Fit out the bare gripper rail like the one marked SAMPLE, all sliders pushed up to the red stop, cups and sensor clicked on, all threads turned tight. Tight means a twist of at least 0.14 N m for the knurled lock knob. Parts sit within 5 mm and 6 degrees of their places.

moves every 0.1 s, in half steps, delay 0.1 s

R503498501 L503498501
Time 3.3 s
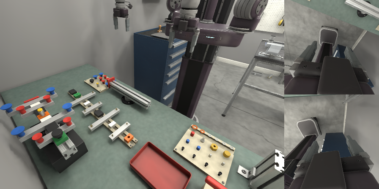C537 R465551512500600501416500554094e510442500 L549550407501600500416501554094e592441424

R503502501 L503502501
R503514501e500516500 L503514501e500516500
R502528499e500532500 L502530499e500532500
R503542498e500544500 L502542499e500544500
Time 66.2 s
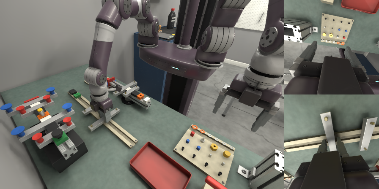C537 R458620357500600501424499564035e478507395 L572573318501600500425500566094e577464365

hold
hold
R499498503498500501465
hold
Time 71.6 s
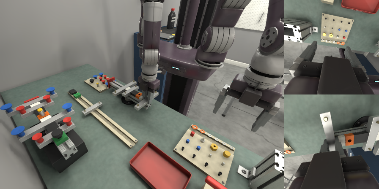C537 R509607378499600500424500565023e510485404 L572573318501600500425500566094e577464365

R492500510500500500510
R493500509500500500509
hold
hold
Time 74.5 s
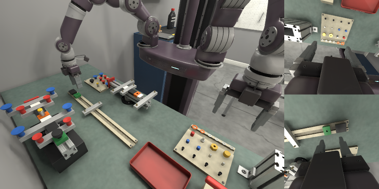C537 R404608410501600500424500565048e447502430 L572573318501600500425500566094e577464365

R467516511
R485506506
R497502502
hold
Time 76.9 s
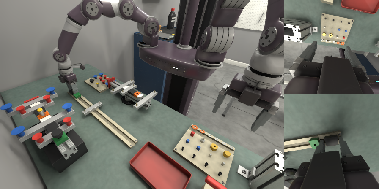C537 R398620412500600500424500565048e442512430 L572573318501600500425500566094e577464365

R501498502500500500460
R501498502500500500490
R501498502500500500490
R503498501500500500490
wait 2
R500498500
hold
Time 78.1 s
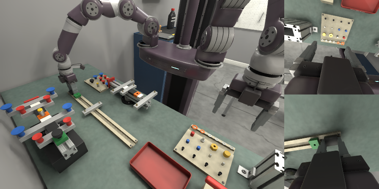C537 R398619412500600501424500565039e443511430 L572573318501600500425500566094e577464365

R526454494
R552448485
R576444475
R592446471
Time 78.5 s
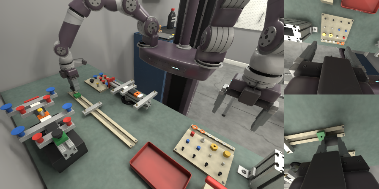C537 R407609408499600500424499565039e449499428 L572573318501600500425500566094e577464365

R603452469
R604456468
R604462468
R608466466
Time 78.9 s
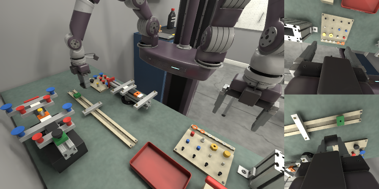C537 R429600401499600500424499565039e463486425 L572573318501600500425500566094e577464365

R608472466
R611474467
R611478467
R611480467
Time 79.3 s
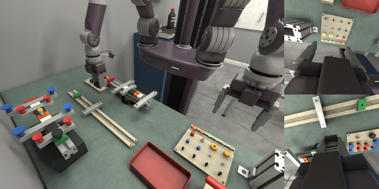C537 R451594393499600501424499565039e477478421 L572573318501600500425500566094e577464365

R611484467
R611488467
R609492465
R609494465
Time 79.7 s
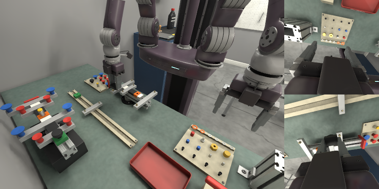C537 R474592385499600500424499565039e491475418 L572573318501600500425500566094e577464365

R611498467
R612504466
R612510466
R609518468
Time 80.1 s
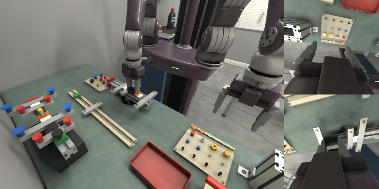C537 R494592378499600500424499565039e501475414 L572573318501600500425500566094e577464365

R604530468
R593542472
R568552481
R539552491
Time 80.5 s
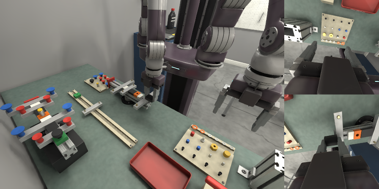C537 R516601371499600501424499565039e514483405 L572573318501600500425500566094e577464365

R511536503
R493518509
R492506510
hold
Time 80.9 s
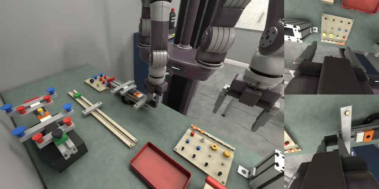C537 R517606372500600500424500565039e515486402 L572573318501600500425500566094e577464365

R499498503
hold
hold
hold
R498498504
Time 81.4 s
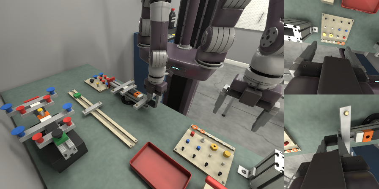C537 R517606372500600500424500565039e515486402 L572573318501600500425500566094e577464365

hold
hold
hold
R499498505
R499496510e500494496 Le500502500
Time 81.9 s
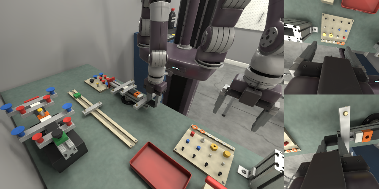C537 R516606372500600500424500565039e515486403 L572573318501600500425500566094e577464365

R501494513502500499500
R501496513
R499500510
R497504507
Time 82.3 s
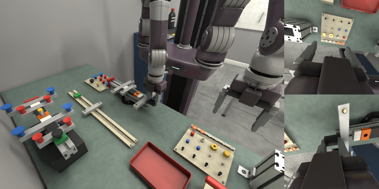C537 R517606373501600500424500565039e514485402 L572573318501600500425500566094e577464365

hold
R494502506
R493500504
hold
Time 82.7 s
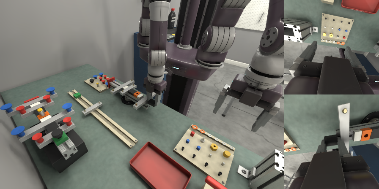C537 R516606373501600500424501565039e514485402 L573573318501600500425500566094e577464365

R493500504
R493500504
R491500508
R491498512
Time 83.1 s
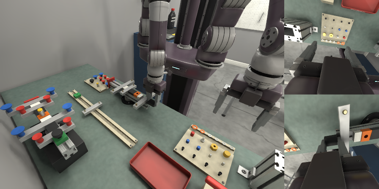C537 R516606373502600500424501565039e514485402 L573573318501600500425500566094e577464365

R489498516
R485498521
R481498523
R498498504500500500500
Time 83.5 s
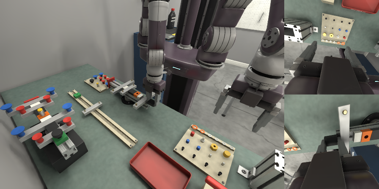C537 R516606373503600498424504565039e513485403 L573573318500600500425500566094e577464365

hold
hold
hold
hold
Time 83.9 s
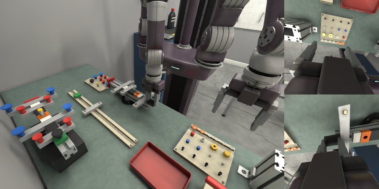C537 R515606374503600498424503565039e513485403 L572573318501600500425500566094e577464365

hold
R503496501502500503500
R504496500505500504500
R509492499
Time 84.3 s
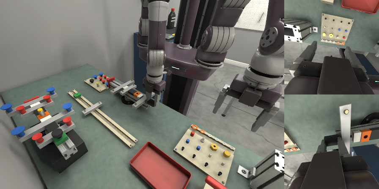C537 R516606373501600500424500565039e514485402 L572573318501600500425500566094e577464365

R511490503501500502500
hold
hold
R501498502
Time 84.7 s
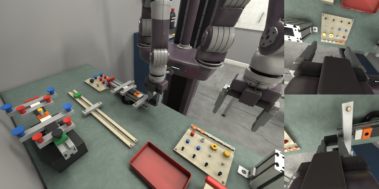C537 R518605373500600501424499565039e515485402 L572573318501600500425500566094e577464365

hold
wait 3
R498498504
R497498507
R495500508
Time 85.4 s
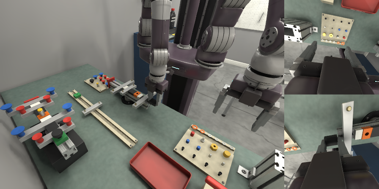C537 R518605373500600501424500565039e515484403 L572573318501600500425500566094e577464365

R495502508
R496506505
R498506504
R497504502
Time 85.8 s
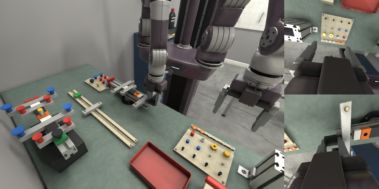C537 R517606374500600501424500565039e515485402 L572573318501600500425500566094e577464365

R494502501
R494500501
R494498501
R496498500
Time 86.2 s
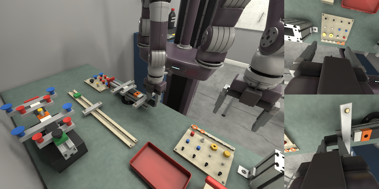C537 R516607373500600501424500565039e514486402 L572573318501600500425500566094e577464365

R497498499
R499496505
R496496509
R494496513
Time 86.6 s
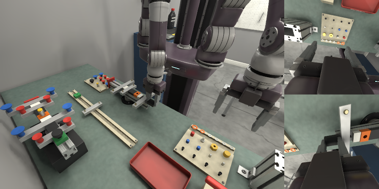C537 R516607373500600500424500565039e514485402 L572573318501600500425500566094e577464365

R493496511
R491496512
R491496512
R491496512
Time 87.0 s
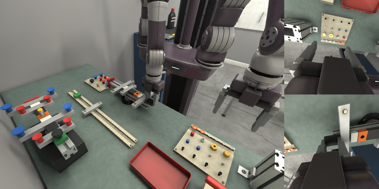C537 R514607375500600500424500565039e513485403 L572573318501600500425500566094e577464365

R493496511
R491496512
R491494512
R491494512
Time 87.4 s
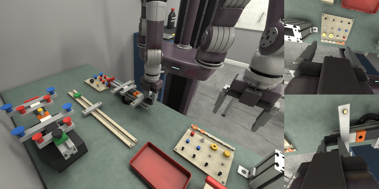C537 R512607377500600500424500565039e512484403 L572573318501600500425500566094e577464365

R491494512
R491494512
R491494512
R491494512
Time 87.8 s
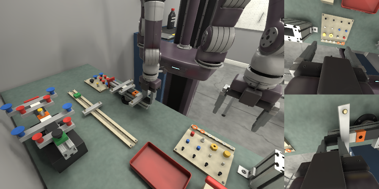C537 R511607378500600500424500565039e511484404 L572573318501600500425500566094e577464365

R491494512
R491494512
R491494512
R491494512
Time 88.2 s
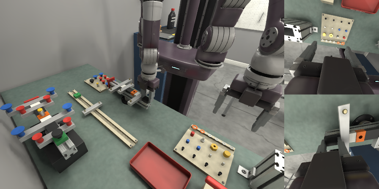C537 R509607380500600500424500565039e510484404 L572573318501600500425500566094e577464365

R491494512500500500510
hold
hold
hold
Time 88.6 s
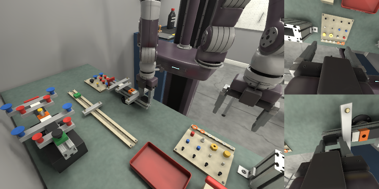C537 R507606381500600500424500565049e509483405 L572573318501600500425500566094e577464365

hold
hold
R499500503
hold
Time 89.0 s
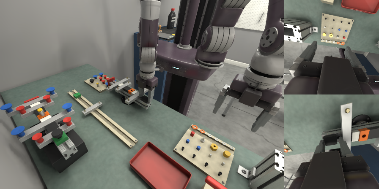C537 R507606381500600501424500565049e509483405 L572573318501600500425500566094e577464365

hold
R499486503
R495472503
R474468499
R448472499500500500486
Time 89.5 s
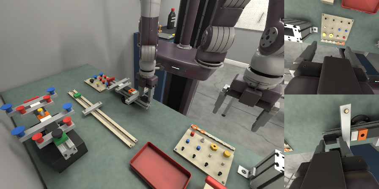C537 R507603381500600500424500565049e507480408 L572573318501600500425500566094e577464365

R422478495
R404484492
R397492492
R395502493
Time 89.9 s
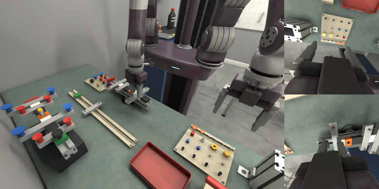C537 R489599380501600500424500565035e496479410 L572573318501600500425500566094e577464365

R395508493
R398514493
R398518493
R397522492
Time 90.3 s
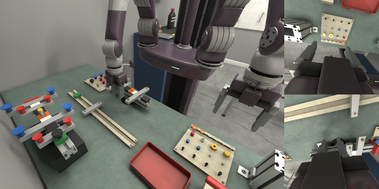C537 R468601378501600501424500565035e482484409 L572573318501600500425500566094e577464365

R400528492
R403532493
R418532495
R434530495
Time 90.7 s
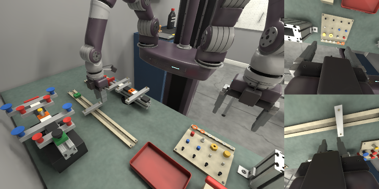C537 R447607376501600501424500565035e470494408 L572573318501600500425500566094e577464365

R455522499
R472516500
R488508500
hold
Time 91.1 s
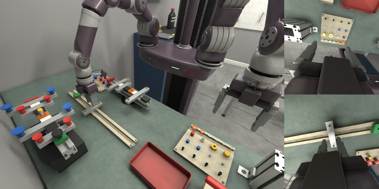C537 R438612376500600501424500565035e466499407 L572573318501600500425500566094e577464365

hold
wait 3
R502498499
hold
hold
